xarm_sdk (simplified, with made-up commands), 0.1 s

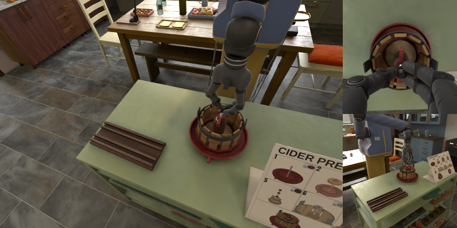R 720 23 198, 1 -2 -100, 6 100 -2, 9, tips 0 -16 177, 15 14 178, -15 16 178. Camera 1145 64 652, -55 -34 -77, -43 90 -9
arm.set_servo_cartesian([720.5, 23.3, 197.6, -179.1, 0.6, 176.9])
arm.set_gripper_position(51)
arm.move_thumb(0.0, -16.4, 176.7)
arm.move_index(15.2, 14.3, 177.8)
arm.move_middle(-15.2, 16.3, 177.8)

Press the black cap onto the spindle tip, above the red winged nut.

arm.set_servo_cartesian([720.6, 22.8, 193.4, -179.4, 0.1, 176.3])
arm.set_gripper_position(0)
arm.move_thumb(0.0, -9.0, 174.1)
arm.move_index(15.2, 8.3, 175.8)
arm.move_middle(-15.2, 9.4, 175.0)
